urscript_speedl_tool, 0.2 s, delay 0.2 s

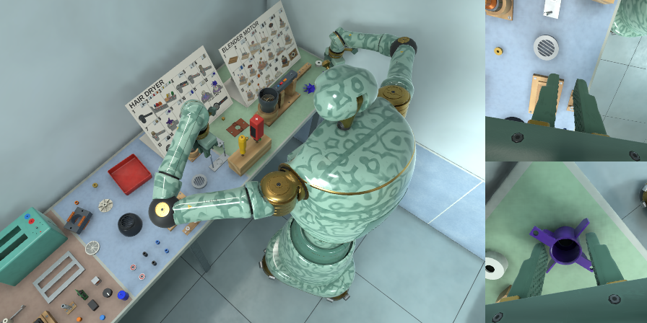R 380 1199 1183, 0 100 0, 31 0 -95, 44. L -170 981 614, 0 100 0, 75 0 -66, 18. Base. Camera 2029, -3 86 50, 100 4 0

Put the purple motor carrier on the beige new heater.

speedl(in_tool([0.000, -0.001, 0.002, 0.00, 0.00, 0.00]), a=5) # right
rq_move(153) # right
speedl(in_tool([0.000, 0.000, 0.000, 0.00, 0.00, 0.00]), a=5) # left
rq_move(214) # left
set_base([0.000, 0.000, 0.00])
